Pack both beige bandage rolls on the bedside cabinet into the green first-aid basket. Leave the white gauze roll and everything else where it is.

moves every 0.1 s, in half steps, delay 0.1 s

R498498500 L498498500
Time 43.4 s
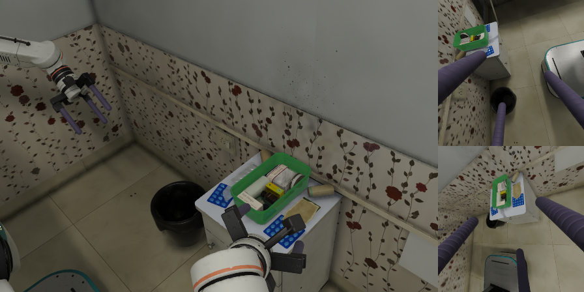C539 R507645357520566573597496477116e431663266 L391660484555567450430504428116e263587500

R497502510500502502500
R498506526499508506493e505480494
R498514548499514512500e513470493
R496524573497520516490e526468502
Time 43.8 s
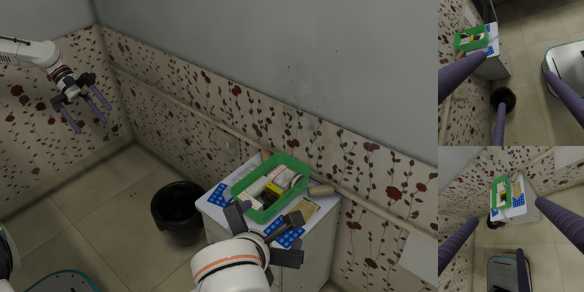C539 R507646362521567571596500473109e431661266 L391660484555567450430504428116e264587500

R495530587498526518500e535464507
R496530593498528520495
R496530593500528520500
R496528591500528518500
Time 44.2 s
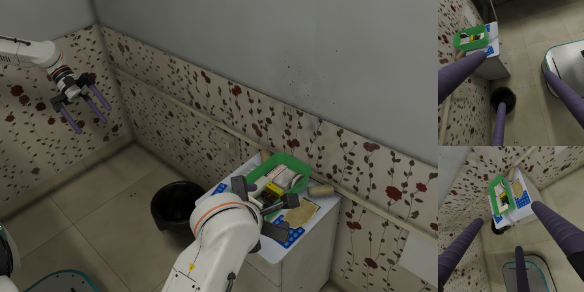C539 R507653381523572566588513455099e439652267 L391660484555567450430504428116e264587500

R497528583499526516495
R496522571499524512500
R497518562501520510500
R497516556501518510495
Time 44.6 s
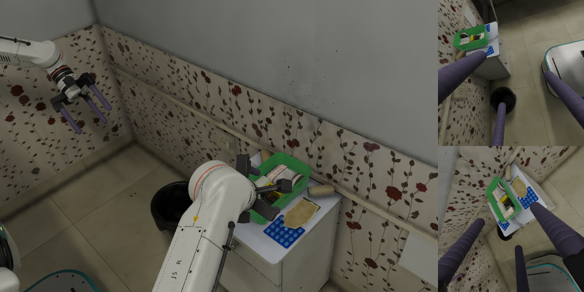C539 R506660400526576559575523438094e452631273 L391660484555567450430504428116e263587500

R499516554501520510500
R499516556501520510500e532398547
R497518558501518510495
R498520564501520510500
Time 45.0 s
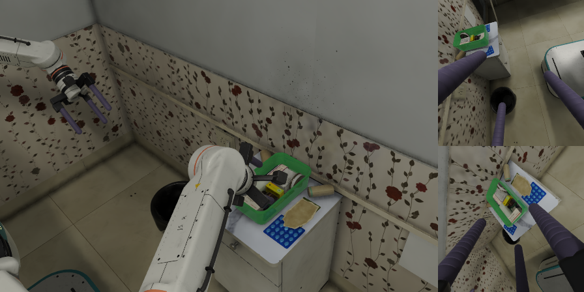C539 R506664411528578555564528428085e457614280 L391660484555567450430504428116e263587500

R498520568501522512500
R496522573501524512495
R497522579503526512500
R497526585503528512495 L498498498
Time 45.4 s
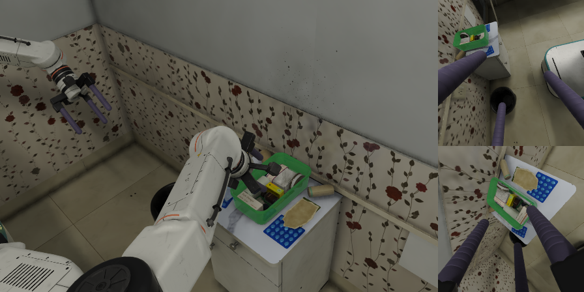C539 R506670426530581550547533418079e464596299 L391660484555567450430504428116e263587500

R496528591501532514500
R496528595501532514495
R496530595503532512500
R496530595503534512495
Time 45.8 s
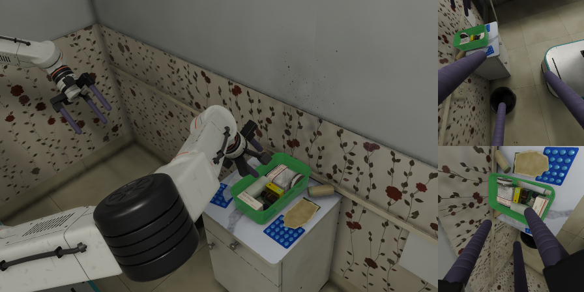C539 R505678449533585542520537409069e470589331 L391660484555567450430504428116e263587500

R496528597503534510500
R496530595503534510495
R498532595503534510500
R500534592503532508497
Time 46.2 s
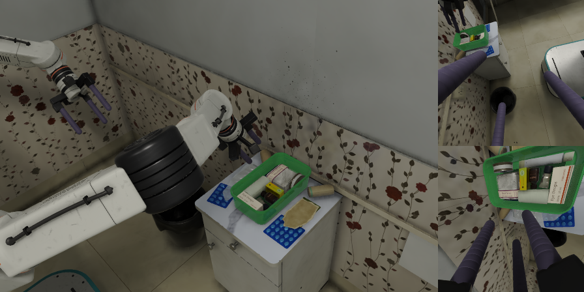C539 R505685468535587535496539408059e469591352 L391660484555567450430504428116e263587500

R506542588503528508500
R513552579503526506500
R520564565502518504500
R522566548504512502500
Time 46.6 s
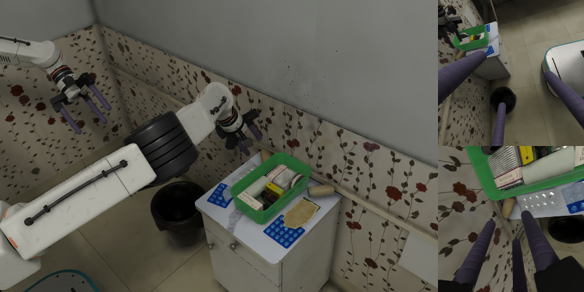C539 R507696487536589528475538411056e465601376 L391660485555567450430504428116e263587500

R522552528
R517534515
R508514505
R502502500
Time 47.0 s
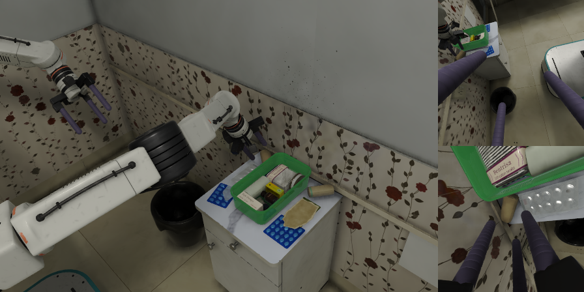C539 R511707492537589528471539413056e462613386 L391660484555566450430504428116e263587500

hold
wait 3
R500496496
hold
R502496496
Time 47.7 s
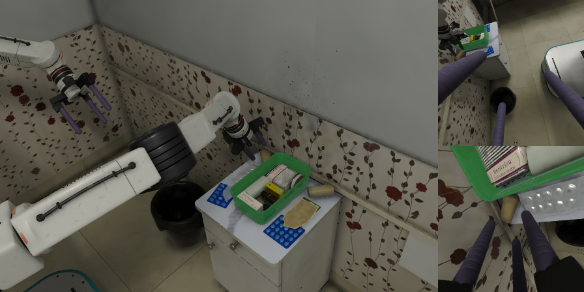C539 R511707492537589528471540413056e462613386 L391660484555566450430504428116e263587500

hold
hold
R500500500
R504510504
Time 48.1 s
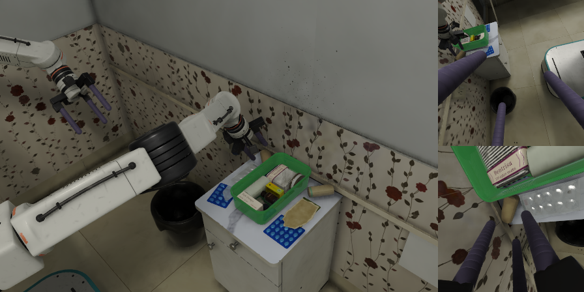C539 R511706492537589528471540413056e462613386 L391660484555566450430504428116e263587500

R513524507500500502500
R521540510502502504500
R525550516502502504500
R521548512502500504500
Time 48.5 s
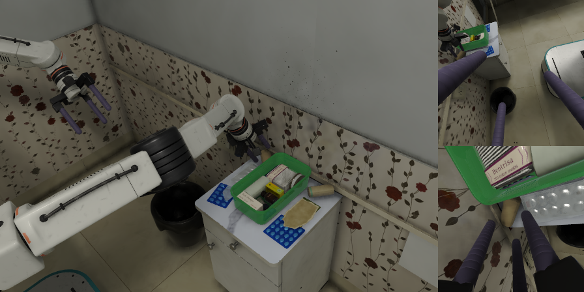C539 R515713495535589528470539413056e459623391 L391660484555566450430504428116e263587500

R513538507502500502500
R508528503
R502522502
R502510500
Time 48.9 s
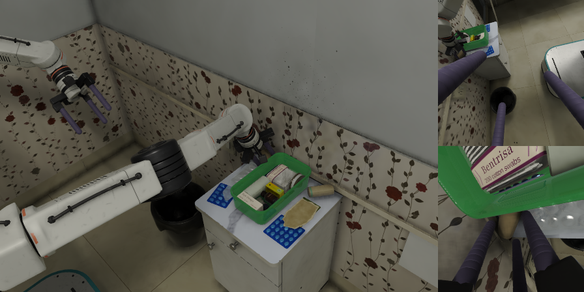C539 R518722497534590529469539413056e456631395 L391660484555566450430504428116e263587500

hold
hold
R498500498500500500460
R498500498500500500460
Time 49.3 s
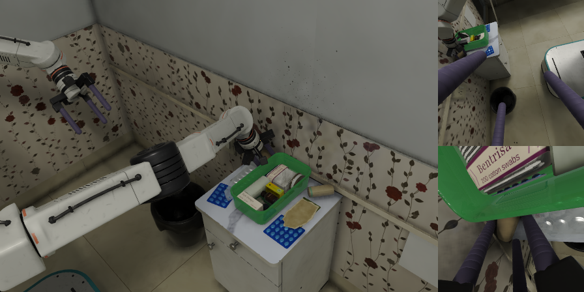C539 R518723497534590528469539413055e455632395 L391660484556566450430504428116e263587500

R500500496500500500460
R500498498502500500490
R498498498502500500490
R498498498500500500490
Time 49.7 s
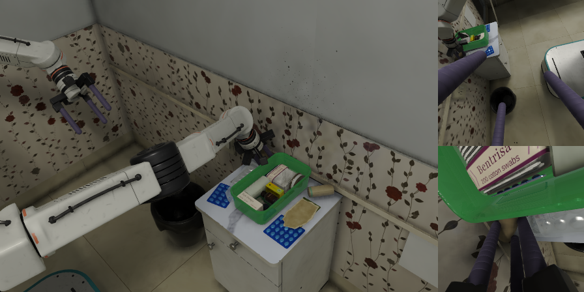C539 R518723497534590529469539414036e456632395 L391660484555566450430504428116e263587500

R498498498500500500490
R498500498500500500490
R500500498500500500490
R498500498500500500490
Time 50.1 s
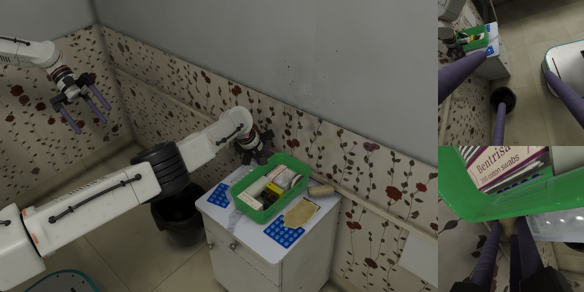C539 R518723497534590528469539413031e455632395 L391660484555566450430504428116e263587500

R498500498500500500490
R500500498502500500490
hold
hold
